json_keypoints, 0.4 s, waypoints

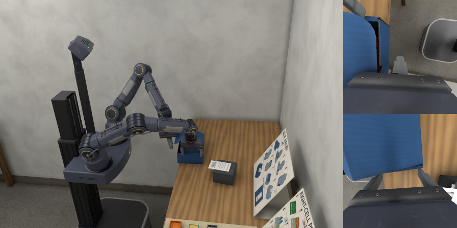R 592 -3 82, -2 26 -96, 100 0 -2, 99. L 447 92 58, 15 -14 -98, -99 -7 -14, 0. Base. Camera 816 -1514 1127, -19 87 -45, 98 19 -6
{"right": {"points": [594.6, -34.6, 198.1, 532.7, -3.3, 83.5, 651.8, -2.8, 81.2]}, "left": {"points": [428.9, 108.6, 175.0, 437.3, 91.5, 56.1, 457.1, 92.9, 59.0]}, "base": [0.0, 0.0, 0.000]}

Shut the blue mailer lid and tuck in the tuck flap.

{"right": {"points": [589.9, -32.8, 183.1, 529.8, -4.5, 66.5, 649.7, -3.0, 66.7]}, "left": {"points": [434.5, 110.0, 150.1, 442.1, 92.7, 31.1, 462.2, 93.5, 34.0]}, "base": [0.1, 0.1, 0.000]}
